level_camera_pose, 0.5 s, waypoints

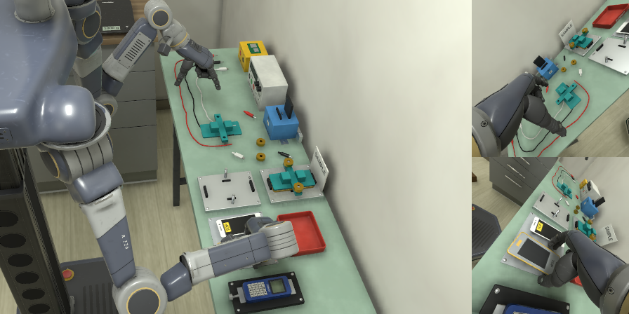R 143 1080 714, 0 100 0, -11 0 99, 71, tips 15 4 124, 24 90 126, 6 90 125, -10 40 66, -22 39 60. L -23 935 1168, 0 100 0, -100 0 3, 72, tips 15 12 123, 15 -105 124, 6 -43 75, -10 -40 66, -21 -39 59. Base. Camera 1957, 7 72 69, 100 -9 0
R536770429500600500489500599071t500500500i500500500m500500500r500500500l500500500 L494734542500600500400500503072t500500500i500500500m500500500r500500500l500500500 B500500500

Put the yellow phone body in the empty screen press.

R536771429500600500489500599061t500506500i500496500m500494500 Li500500501
